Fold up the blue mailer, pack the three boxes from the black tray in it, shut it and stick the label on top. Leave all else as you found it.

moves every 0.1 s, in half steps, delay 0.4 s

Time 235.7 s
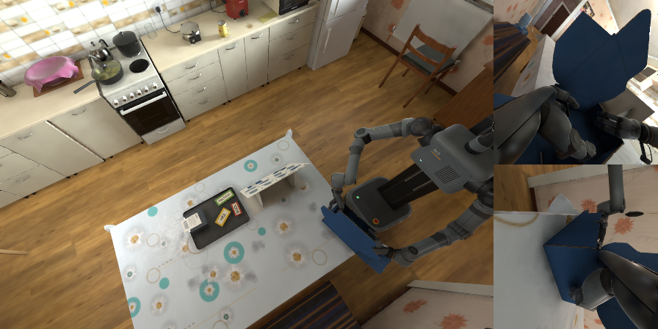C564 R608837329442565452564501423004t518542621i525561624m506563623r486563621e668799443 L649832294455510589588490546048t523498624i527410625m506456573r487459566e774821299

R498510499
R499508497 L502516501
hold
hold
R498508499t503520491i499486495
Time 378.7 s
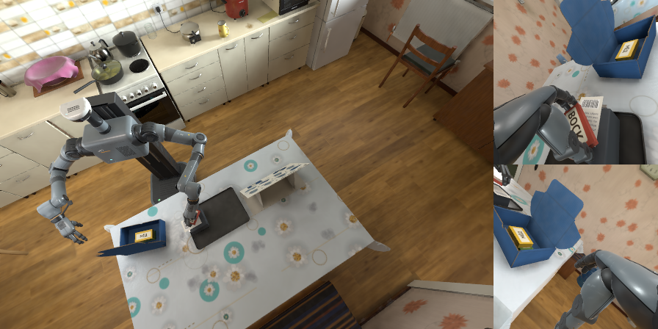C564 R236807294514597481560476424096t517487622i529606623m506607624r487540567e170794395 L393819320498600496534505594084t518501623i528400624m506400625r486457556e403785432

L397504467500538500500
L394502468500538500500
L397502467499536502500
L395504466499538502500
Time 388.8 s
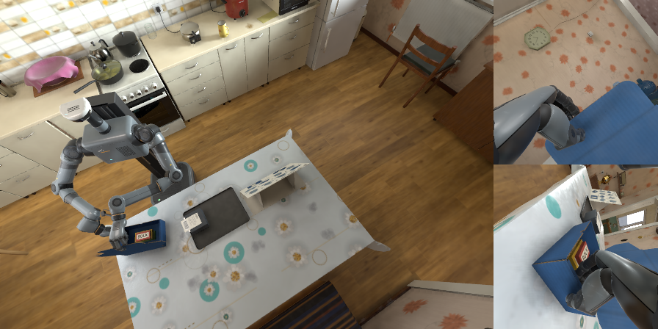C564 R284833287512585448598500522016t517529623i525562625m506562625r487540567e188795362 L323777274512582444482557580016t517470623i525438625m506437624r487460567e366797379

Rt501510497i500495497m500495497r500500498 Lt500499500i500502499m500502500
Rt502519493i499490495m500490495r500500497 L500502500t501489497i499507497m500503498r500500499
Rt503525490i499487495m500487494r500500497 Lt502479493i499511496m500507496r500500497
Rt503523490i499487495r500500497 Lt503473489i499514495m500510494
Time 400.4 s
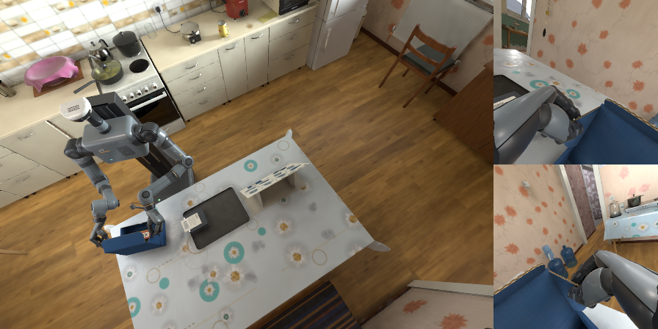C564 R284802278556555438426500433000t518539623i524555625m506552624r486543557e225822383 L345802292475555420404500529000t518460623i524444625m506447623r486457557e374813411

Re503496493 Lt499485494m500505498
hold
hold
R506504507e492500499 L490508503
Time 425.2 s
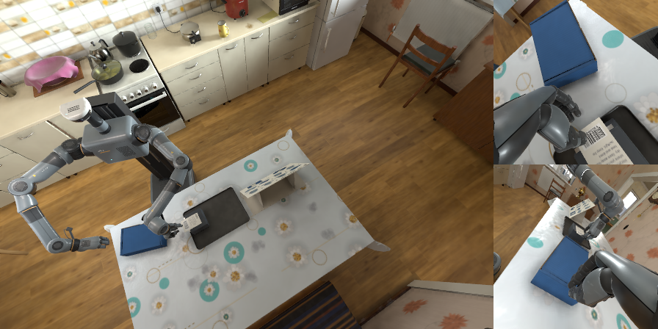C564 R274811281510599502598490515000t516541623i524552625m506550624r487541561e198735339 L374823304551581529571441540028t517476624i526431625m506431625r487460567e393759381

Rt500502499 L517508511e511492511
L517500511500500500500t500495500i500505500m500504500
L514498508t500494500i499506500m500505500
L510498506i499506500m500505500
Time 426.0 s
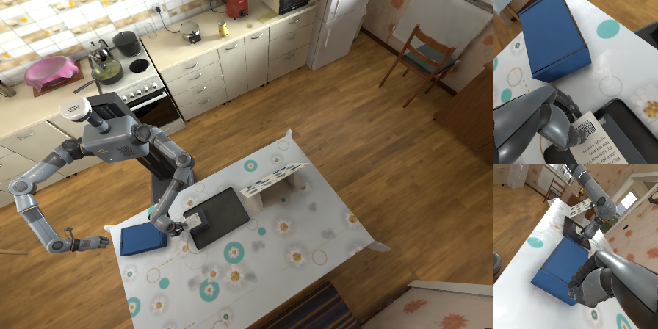C564 R274811281510599502598490515000t517541623i524552625m506550624r487541561e198735339 L379830307551581529571441539021t517472624i525434625m506434625r487460567e395760385

L500496500t500499500i499507500m500505500
Rt501503499 L502496501i499507499m500505500
Li500504499m500506500
L506498502t500493498i500506498m500501499r500500499
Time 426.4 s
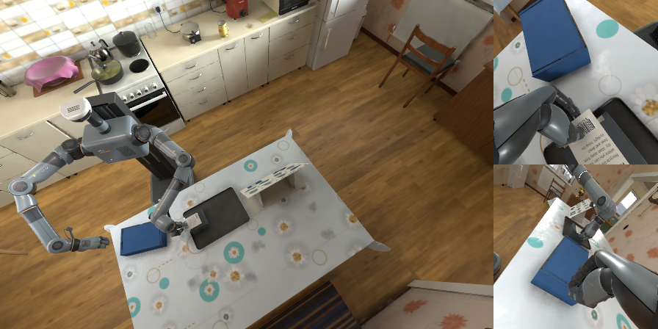C564 R274811281510599502598490515000t517541623i524552625m506550624r487541561e198735339 L379829307551581529571441539010t517467624i525441625m506440625r487460567e396760385

Rt500503499 Lt501486496i499506498m500502498r500500497
Lt502482494i499509497m500504496
Lm500505497r500500497
Rt500502499i500498499 Li499509497m500506497r500500497
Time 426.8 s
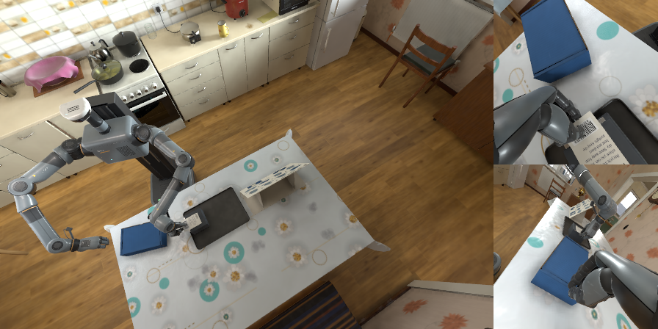C564 R273811281510599502598490515000t517541623i524552625m506550624r487541561e198735339 L379828307551581529571441539004t517466624i524446625m506446625r487460567e396760385

L502504501r500500497
Lm500505498r500500497
Lr500500497
hold
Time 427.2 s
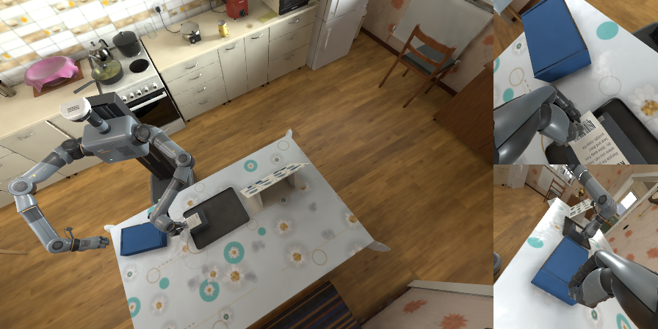C564 R274811281510599502598490515000t517541623i524552625m506550624r487541561e198735339 L379827307552581529570441539000t517462623i524447625m506447623r487460564e396760385

Rt501503500i500497500 Lr500499497
hold
Ri500497499 L502502501
L503498503m500504498r500499499
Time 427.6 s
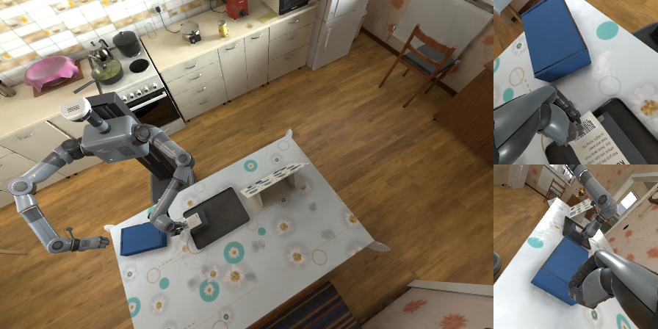C564 R274811281510599502598490515000t516541623i524552624m506550624r487541561e198735339 L379827307552581529570441539000t517462623i524448625m506448623r487460560e396760385

L507490505
L510480506
L514470508
Rt500503499i500498499 L512464507
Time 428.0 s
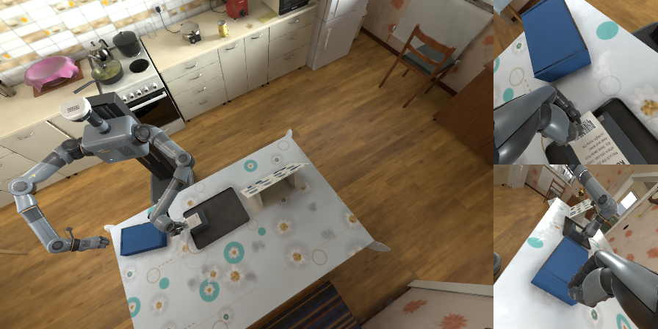C564 R274811281510599502598490515000t517540623i524551625m506550624r487541561e198735339 L379827307552581529570441539000t517462623i524448625m506448623r487459557e396759385

L512460507499500502500
L512456507496500505500
L510446506493500512500
Rt500502499 L509436506489500521500
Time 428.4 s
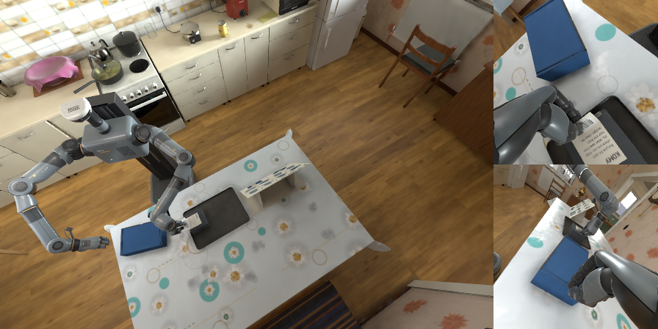C564 R274811281510599502598490515000t517541623i524552625m506550624r487541561e198735339 L381823308551581529571441539000t517461623i524449625m506448623r487458557e397758387

L507430505485500526500
L505428504484500530500
Rt501503499i500497499 L506436502485500526500
L504456502490500520500
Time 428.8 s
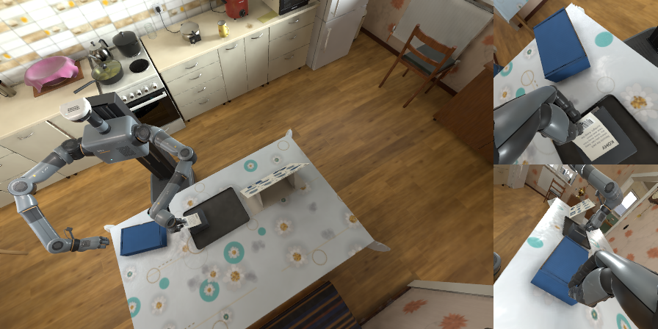C564 R274811281510599502598490515000t517541623i524552625m506550624r487541561e198735339 L384813310548584526573446541000t517461623i524449625m506448623r487458557e400754391

L502474501495500513500
hold
L500498500
hold
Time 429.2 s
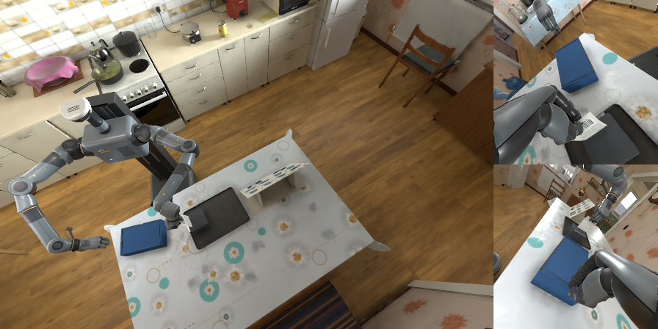C564 R274811281510599502598490515000t517541623i524552625m506550624r487541561e198735339 L384799310530594516582466546000t517460623i524449625m506448623r487458557e404749399

hold
R500500500501500498500t500502499 L490500498500494500500e500494500
R501500503 L477500497500488500500e500494500
R501502503500504496500 L457500495500478500500e500494500
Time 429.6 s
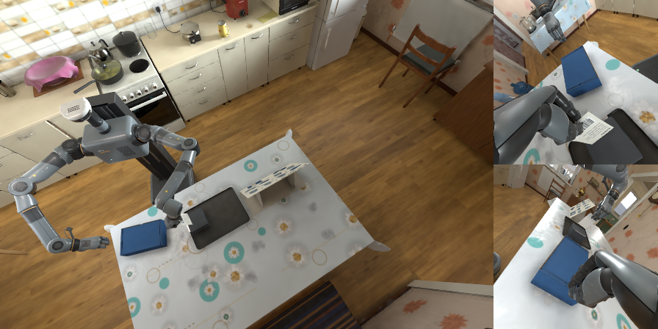C564 R274811281510599502598490515000t517541623i524552625m506550624r487541561e198735339 L384796310524596513584472547000t517460623i524449625m506448623r487458557e405749400

R500502504499506493500 L439500495500470500500
R502500505499506491500 L429498493498466499500
R502502505499506491500t501503500 L427500494498464499500
R504502506500506489500 L427500494499462502500
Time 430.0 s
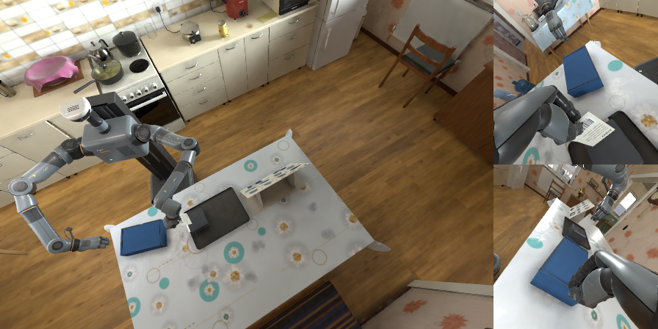C564 R274811281511599502598489515000t517541623i524552625m506550624r487541561e198735339 L382796310524596515582472550000t517460623i524449625m506448623r487458557e405748400

R504502506500506489500 L429500493499462502500
R502502505499504491500 L428500492499462502500
R502502505499504491500 L427500494500464500500
R504502506499506491500t500503499 L428500492500464500500e484498470
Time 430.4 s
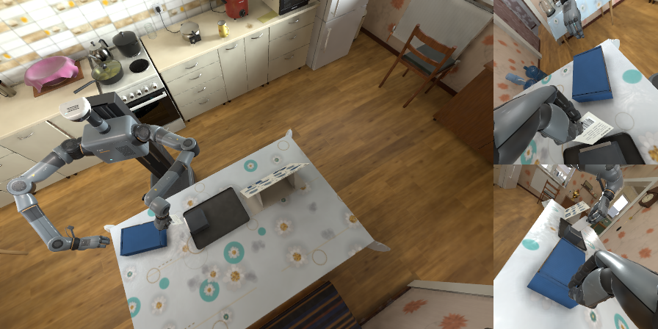C564 R275811282517599501598483511000t517540623i524552625m506550624r487541561e195736341 L367796309520596520567472569000t517460623i524449625m506448623r487458557e404748399

R503502503499506491500i500498499 L428500492500462500500
R504502506501506492500 L427498494499462502500
R504502506501506492500 L429498495499464502500
R504502506500506489500t500502499 L429500495500462500500
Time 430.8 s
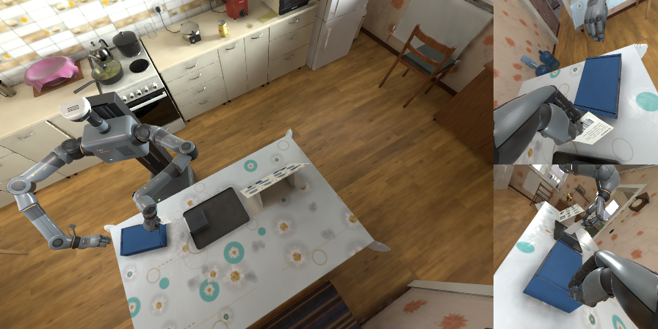C564 R276811283524597500597476507000t517541623i524552625m506550624r487541561e192738342 L352796307513596525545472585000t517460623i524449625m506448623r487458557e402749394

R503500503500506489500 L427500494498462499500
R502502505499506491500 L427502494498464499500
R504502506499506491500 L427500494500464500500
R504502506499506491500t501503500i500497500 L435502495500466500500
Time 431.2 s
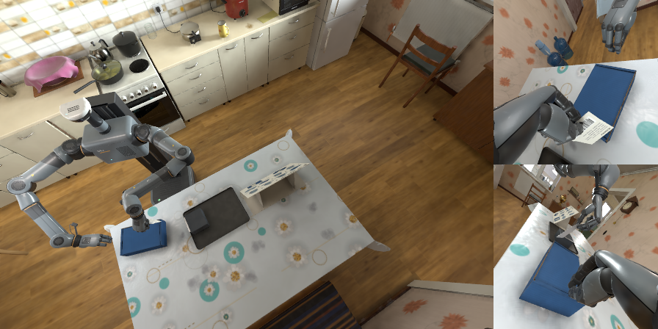C564 R277812285530595499595470503000t517541623i524552625m506550624r487541561e189740344 L336796306506596527520472594000t517460623i524449625m506448623r487458557e397749386

R502504505499504491500 L446506495499470502500e462500465
R504502506499504491500t501503499i500497499 L463516496499480502500e473500476
R504502506499506491500 L482522497500490500500e484510487
R504502506499506491500r500500501 L496526494e493512495
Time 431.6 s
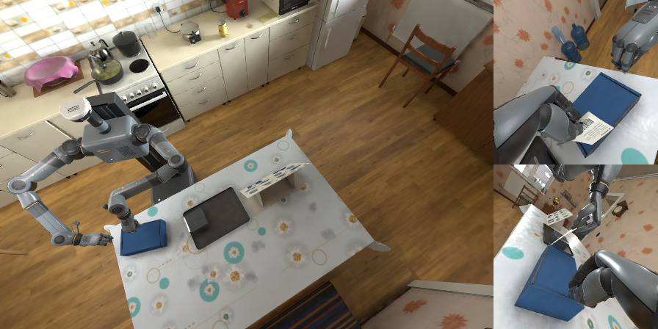C564 R278812285537593497593463499000t517541623i524552625m506550624r487541561e186743346 L320796305499596528493472596000t517460623i524449625m506448623r487458557e389751376

R504502506499506491500 L502528490
R504502506499506491500 L505524483
R504502506500506489500r500500499 L506520474
R504502506500506489500t500503499r500500499 L508520469
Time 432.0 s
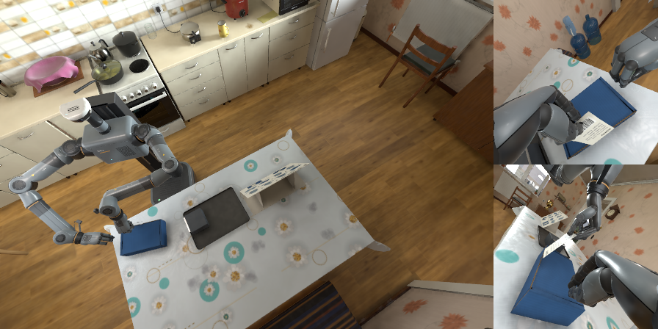C564 R278813286543590495590457495000t517541623i524552625m506550624r487541561e184746348 L311799304494596527478472594000t517460623i524449625m506448623r487458557e382752370

R504502506499506491500 L509520467
R504502506499506491500 L508522469
R504504506499506491500 L508524471
R504504506499504491500 L509528473
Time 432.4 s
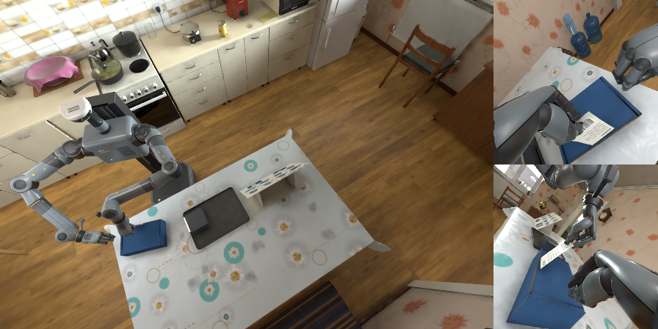C564 R280813288549587493587451491000t517541623i524552625m506550624r487541562e181749350 L312804300494596527478472593000t517460623i524449625m506448623r487458557e381754369

R505502504499504491500 L508530475
R509502506501506492500i500498499 L508530475
R514504508501506492500 L505532476
R532508511500504494500 L504532480
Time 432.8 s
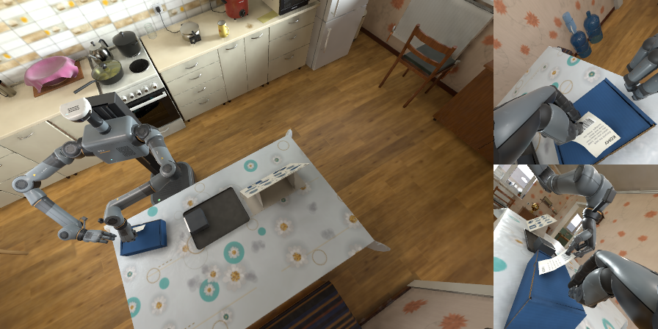C564 R281814289554584490583445488000t517541623i524552625m506550624r487541561e179753352 L313809293494596527478472593000t517460623i524449625m506448623r487458557e378756367

R554514515500502496500 L505530483
R572518519 L505522487
R581520520 L503516493
R578518521
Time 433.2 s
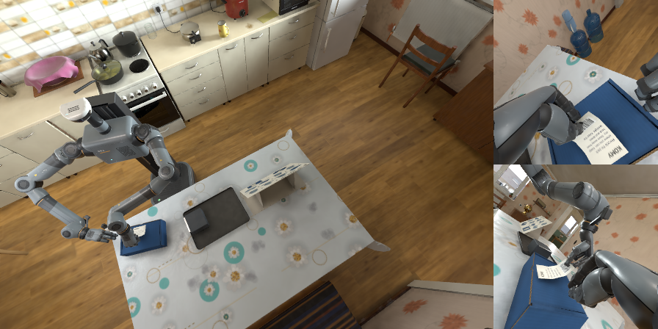C564 R283814290559580489579440485000t517541623i524552625m506550624r487541561e178757353 L315816288494596527478472593000t517460623i524449625m506448623r487458557e375759366

R572518520
R560518516
R551516512
R535516510i500497499
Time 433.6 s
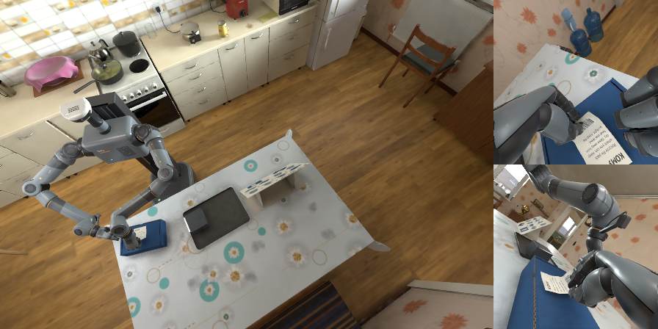C564 R297818293560579488577439484000t517541623i524552625m506550624r487541561e183765350 L316821285494596527478472593000t517460623i524449625m506448623r487458557e373762365

R521516506
R508516501
R502516501
R499512502
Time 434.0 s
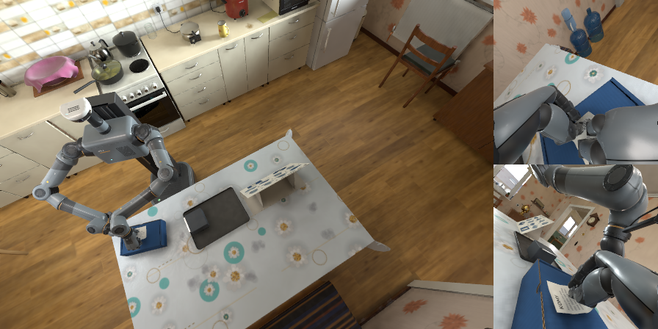C564 R311822297560579488577439484000t517541623i524552625m506550624r487541561e190774347 L315821285494596527478473594000t517460623i524449625m506448623r487458557e373762365

R499512502t501512495i499492497m500494497
Rt503522490i499486494m500489494r500500499
Rt504527486i499483492m500486492r500501498
Rt504522489i499483493m500488493r500501497
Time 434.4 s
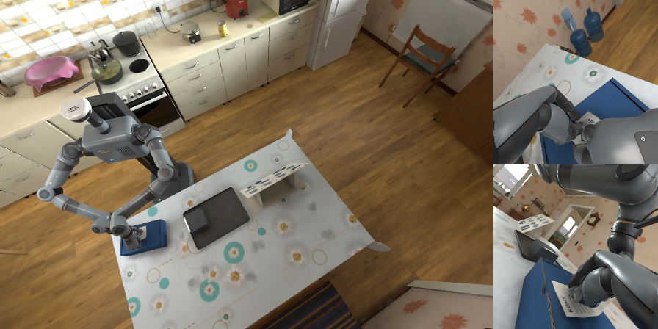C564 R314825297560579488577438484000t517542623i524552625m506550624r487541561e192777347 L315821285494596527478473594000t517460623i524448625m506448623r487458557e373762365

Rt503517492i499485495m500490495
Rt503513495i499487496m500493497r500500499 Lt501490497i500507498m500503499
Rt502508498i499490497m500495498r500499501 Lt500497499i500502499m500501500
Rt501503499i499493497m500498499r500499502 Lt500501500i500500499m500499500
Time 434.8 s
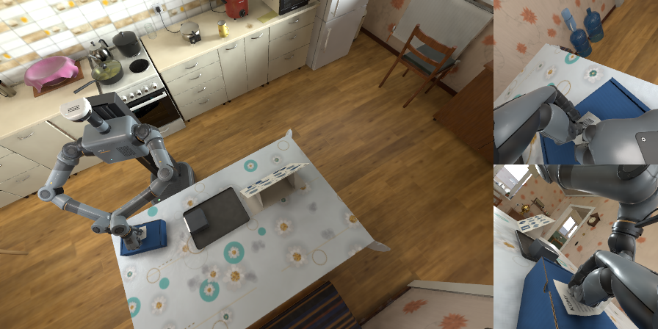C564 R313826297561579488577438484000t516545622i524552625m506549624r487542560e192778347 L315821285494596527478472594000t517460623i524448625m506448623r487458557e373762365

Rt501501500i500497498m500499499r500499503 Lt500501500i500495501
Rt501502499i500496498r500499503 Lt500501500i500495501m500497500
Rt502505498i500494497m500496498 Lt500501499i500498499m500497500
Rt502505498i499493497r500500501 Lt500505499i501491499m500494500r500501501
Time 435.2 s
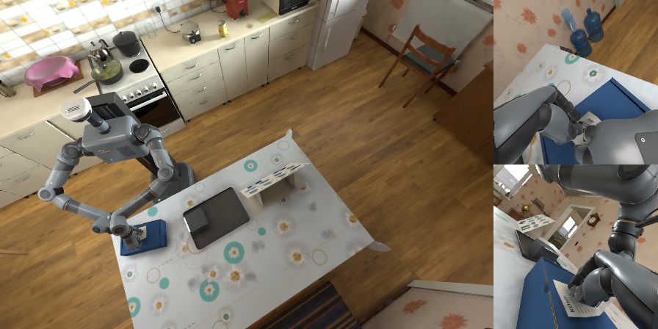C564 R314825297561579488577438484000t516544622i524551625m506549624r487542558e192778347 L315821285494596527478473594000t517461623i524448625m506448624r487458557e373762365

Rt501504499i499491498 Lt500506500i501487498m500494500r500501505
Rt501502500i499492498m500497499 Li501486499m500495501r500501505
Rr500500501 Lt501504501i501490499m500497501r500501506
Rt501504499i500495498 Lt501504502r500501505
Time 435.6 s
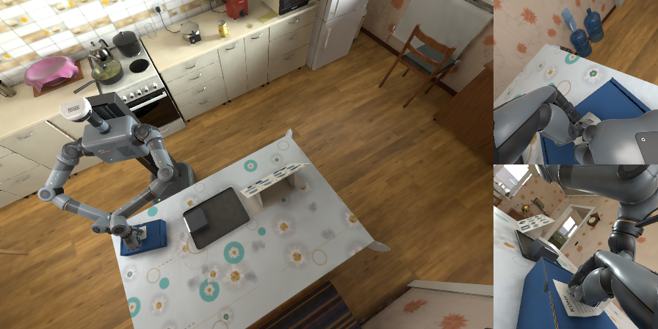C564 R313826297561579488577438484000t516545622i524553625m506551624r487541562e192778347 L315821285494596527478473594000t517463623i524448626m506445623r487458557e373762365

Rt501505498
Rt502506498i500494497m500496498 Lt501503501i500499500r500500502
Rt502507498i499493497r500501500 L500498496t501503500i500499501r500500501
Rt502508497i499492497m500495497 L500496496i500504502r500500501
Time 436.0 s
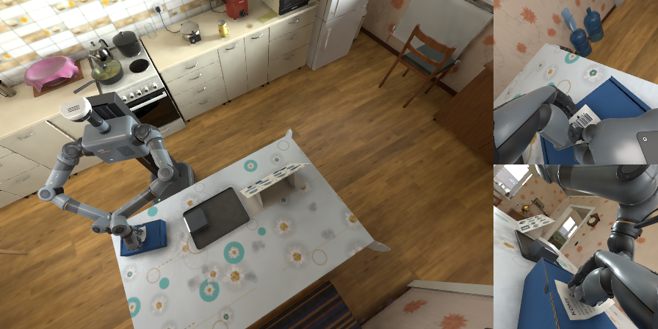C564 R314825298561578488577438484000t516544622i524552625m506551624r487541562e192778347 L316821285494596527478472594013t516467623i525437623m506438624r487459561e374762365

Rm500494497r500501499 L500490494i500505501
Rt502509496i499491496 L502484490
Rt502510496i499490496m500494497 L503484488t501500500
Rt502511496m500493497 L505484489i500501500
